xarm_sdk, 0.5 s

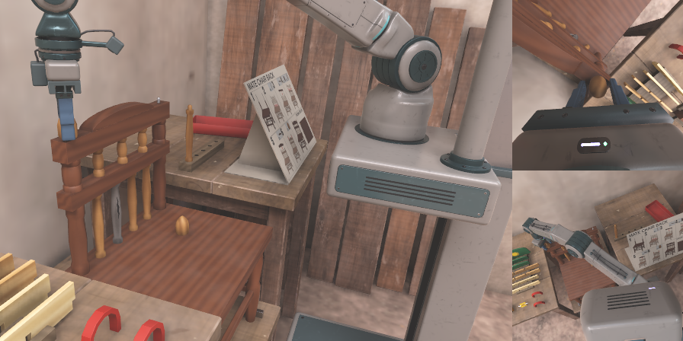R 613 401 1018, 0 0 -100, -68 73 0, 44. Base. Camera 109 996 1255, 24 -90 -38, -96 -29 8
arm.set_servo_cartesian([612.6, 400.9, 1018.3, 180.0, 0.2, -137.2])
arm.set_gripper_position(343)
base.move(0.0, 0.0, 0.0)

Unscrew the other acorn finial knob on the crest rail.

arm.set_servo_cartesian([611.8, 400.9, 1018.2, 180.0, 0.3, -205.0])
